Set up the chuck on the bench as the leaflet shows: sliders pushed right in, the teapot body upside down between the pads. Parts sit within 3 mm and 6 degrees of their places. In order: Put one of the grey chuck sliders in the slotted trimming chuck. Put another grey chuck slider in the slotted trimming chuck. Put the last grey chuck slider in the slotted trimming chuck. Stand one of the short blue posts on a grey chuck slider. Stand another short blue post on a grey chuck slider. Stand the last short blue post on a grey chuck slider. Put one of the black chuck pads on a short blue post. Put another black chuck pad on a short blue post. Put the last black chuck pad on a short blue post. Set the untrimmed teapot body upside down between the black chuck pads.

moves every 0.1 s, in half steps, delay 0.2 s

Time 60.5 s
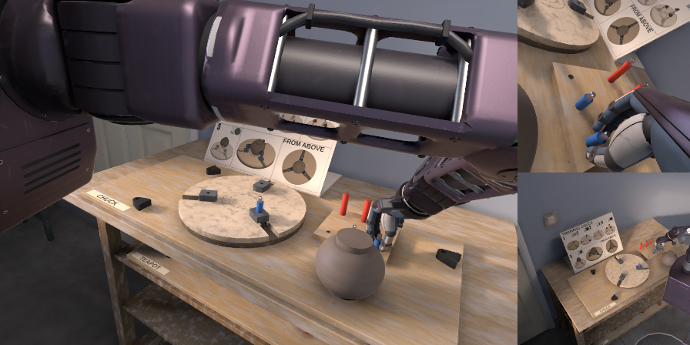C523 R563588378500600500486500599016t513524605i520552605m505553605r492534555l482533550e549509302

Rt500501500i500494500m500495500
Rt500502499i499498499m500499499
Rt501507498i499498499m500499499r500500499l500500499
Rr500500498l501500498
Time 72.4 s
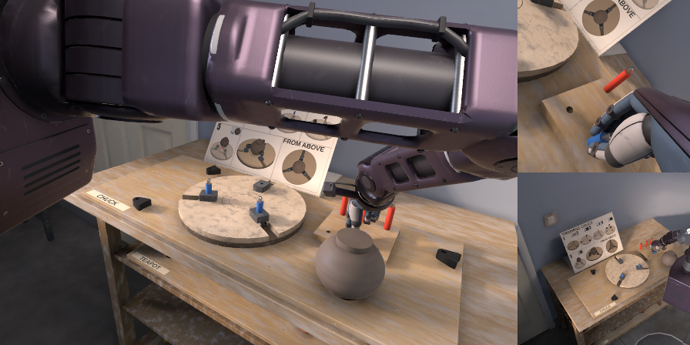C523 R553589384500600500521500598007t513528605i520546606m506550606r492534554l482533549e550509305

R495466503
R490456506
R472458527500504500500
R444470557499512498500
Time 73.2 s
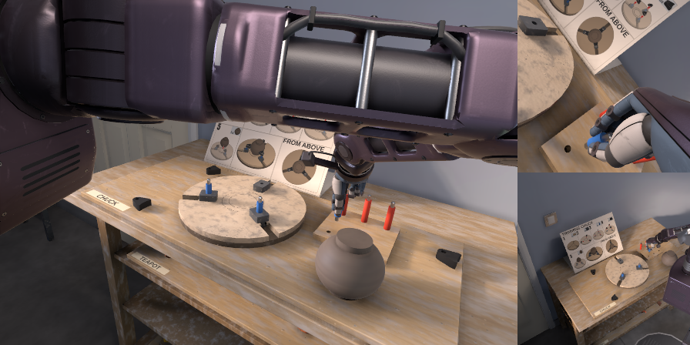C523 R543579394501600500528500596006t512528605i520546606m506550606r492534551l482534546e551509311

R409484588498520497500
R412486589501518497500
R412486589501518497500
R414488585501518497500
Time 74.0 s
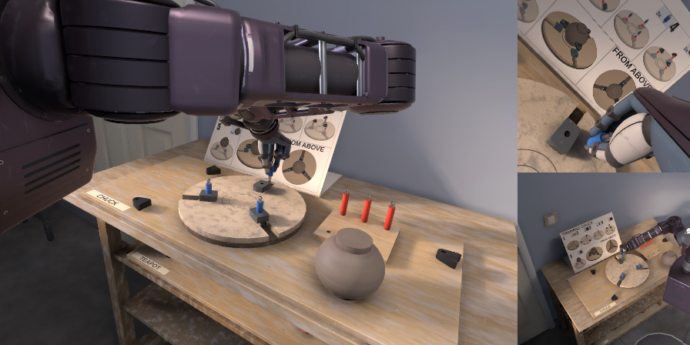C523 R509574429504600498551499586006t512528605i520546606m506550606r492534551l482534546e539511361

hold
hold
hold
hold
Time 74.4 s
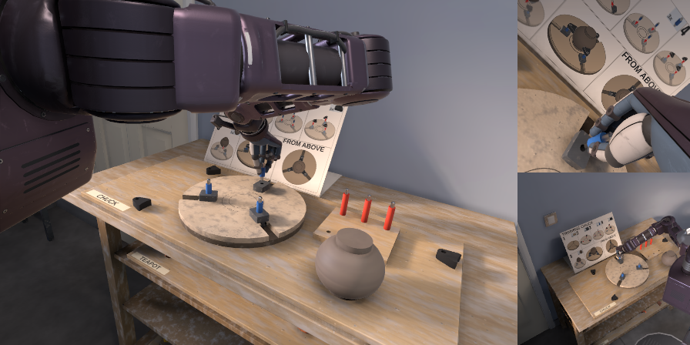C523 R506577433505600498553499585006t512528605i520546606m506550606r492534551l482534546e535510367

hold
R500498496
hold
hold
Rt501506499m499495498
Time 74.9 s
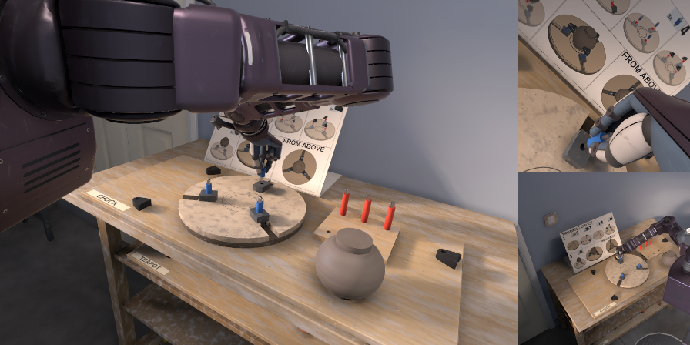C523 R506577432505600498553499585006t512528605i520546606m506550606r492534551l482534546e536510367

hold
hold
R497502499506502498500
R497506499508502497500
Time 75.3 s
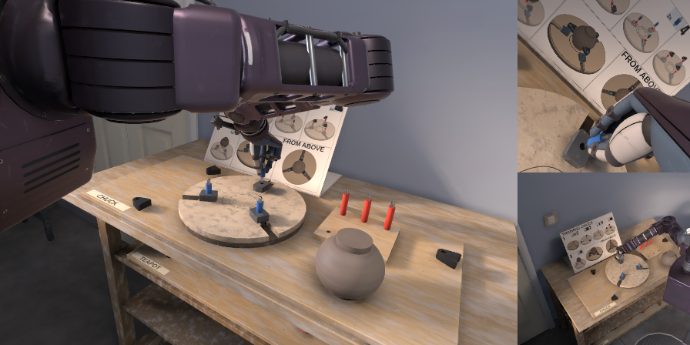C523 R506576432505600498553499585006t513528605i520545606m505549606r492534551l482534546e536510366

R499508498
R499508498
R497508499502500499500
R497508499
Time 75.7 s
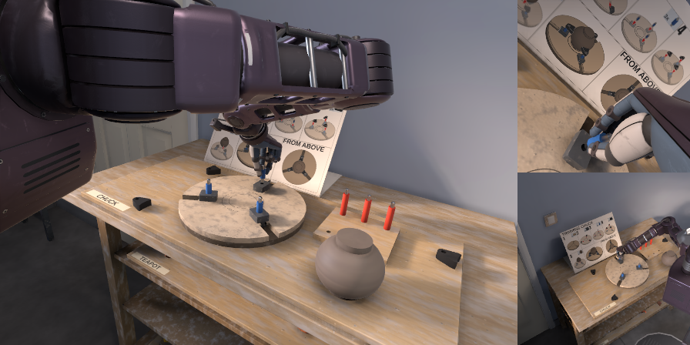C523 R506578432506600501554496584006t513528605i520545606m505549606r492534551l482534546e536511366

R497508499
R499510498
R499512498
R497510499
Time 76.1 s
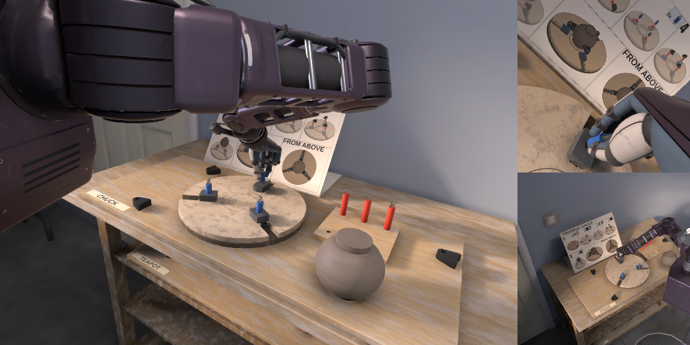C523 R506580432506600502554495584006t513528605i520545606m505549606r492534551l482534546e536512366

R497506499
hold
hold
Rt500505499i500498499m500497499
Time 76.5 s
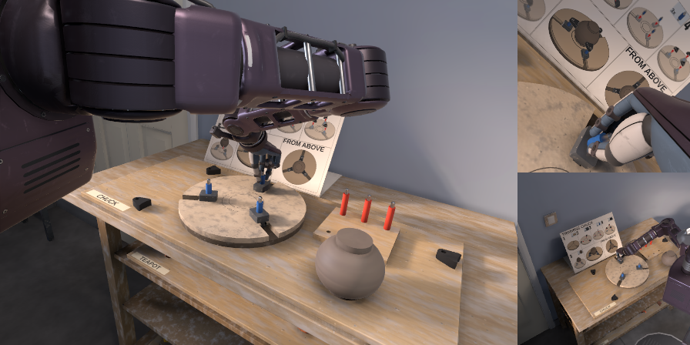C523 R506582433506600502553495584006t513528605i520545606m505549606r492534551l482534546e535513367

Rt500502500i500499500m500499500
Rt500499500i500501500m500501500
Rt500497500i500503500m500503500
Rt500495500i500505500m500505500
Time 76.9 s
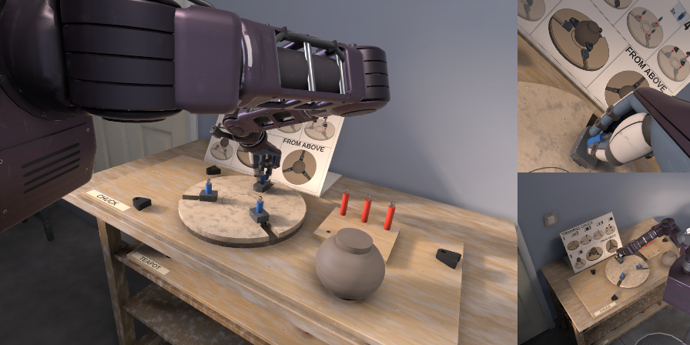C523 R506582432506600502553495584007t513527605i520546606m505550606r492534551l482534546e535514367

Rt500485499i500518499m500516499r500500502l500500501
Rt500480499i500524499m500521499
Rt500485499i499520499m500516499l500500501
Rr500500502l500500501
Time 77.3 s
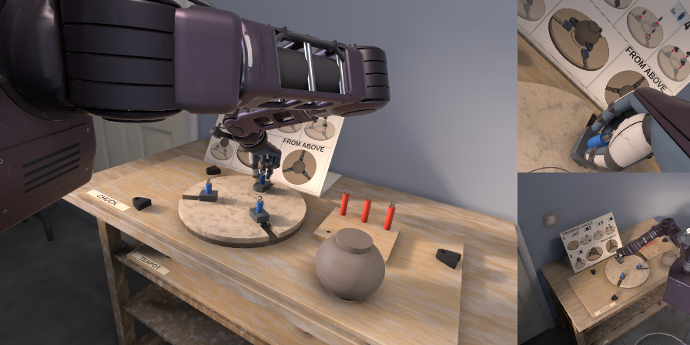C523 R506582432506600502554495584028t513518605i520557606m505560606r492534552l482534547e535514367

Rl500500501
Rl500500501
Rr500500501l500500501
hold
Rl501499501
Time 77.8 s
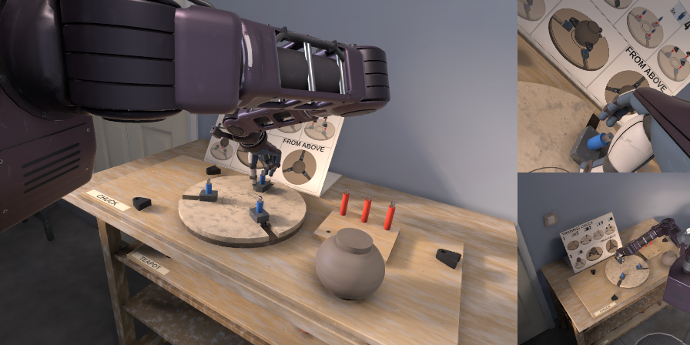C523 R506582432506600502554495584053t513506604i519572605m505572605r492534555l482534549e535514367

R501496497
R512482490500502500500
R531468478
R562464459500504500500
R587468443499504503500e552472413
R599472433499506503500
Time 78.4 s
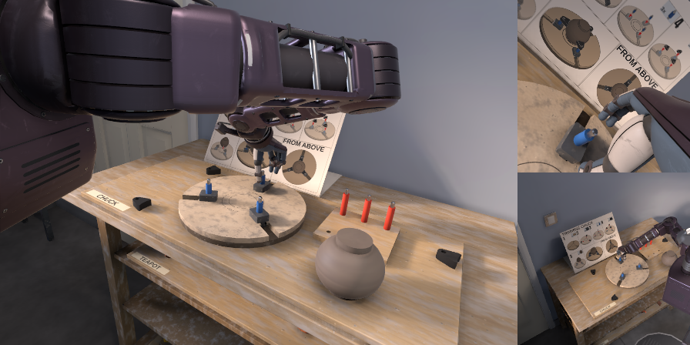C523 R510578430506600502554495584053t513506604i520572605m505572605r492534555l483533550e538512363

R602472433499506503500
R602472433498506501500
R600474434498506501500
R602478433500506500500
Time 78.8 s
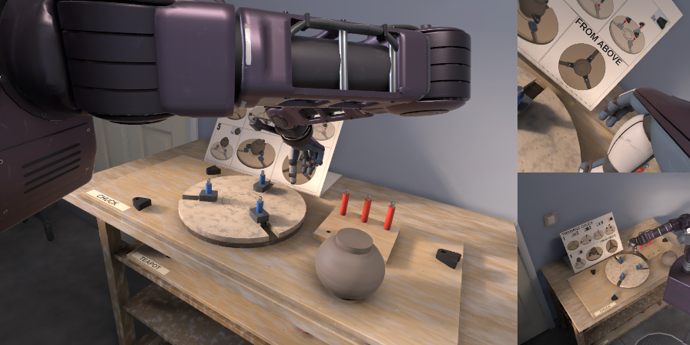C523 R533572415504600501558497581053t513506604i519572605m505572605r492534555l483533550e549507338

R604486432501506502500
R605494434499506503500
R603498435499506503500
R605498434498506501500
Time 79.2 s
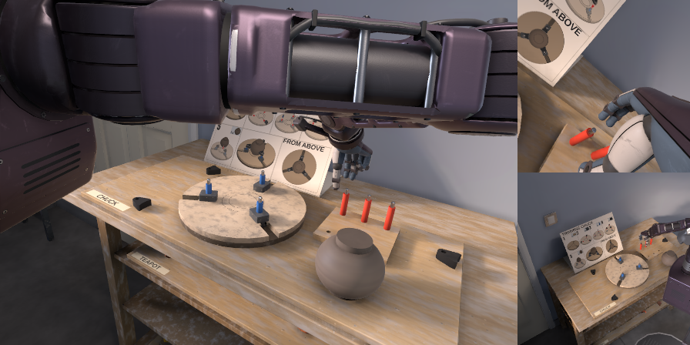C523 R552569403503600501561497579053t513506604i519572605m505572605r492534555l483533550e551507322

R605502434500506500500
R601516436500506500500
R598534438500506500500
R593548441498506501500
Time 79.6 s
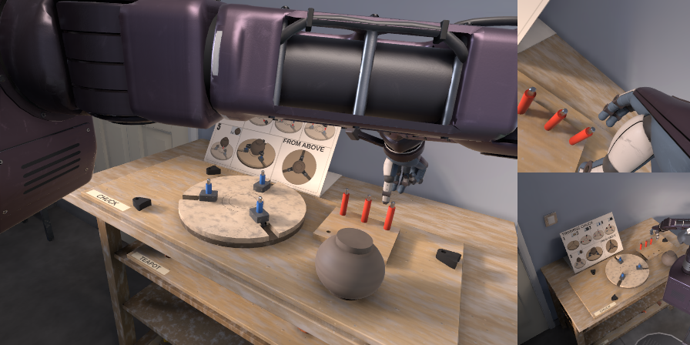C523 R574569390501600501564498577053t513506604i519572605m505572605r492534555l483533550e550507307

R586552446499506503500
R569544456
R551532468500504500500
R527516483
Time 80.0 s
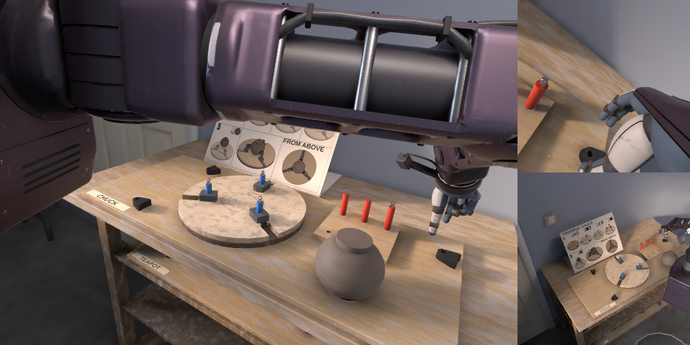C523 R592579378499600500567500574053t513506604i519572605m505572605r492534555l483533550e550508304

R507506493
R497500499
hold
hold
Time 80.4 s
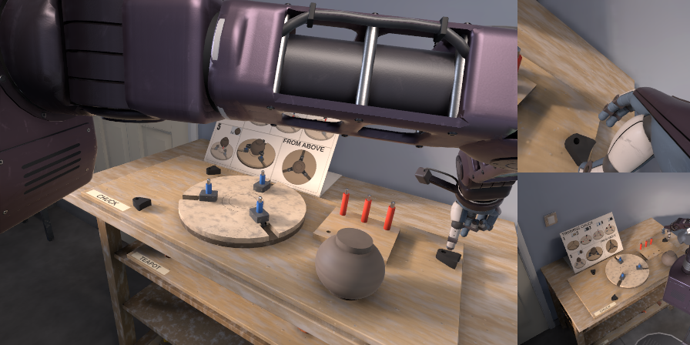C523 R598582374500600500568500573053t513506604i519572605m505572605r492534555l483533550e550508306

hold
hold
R495498503
hold
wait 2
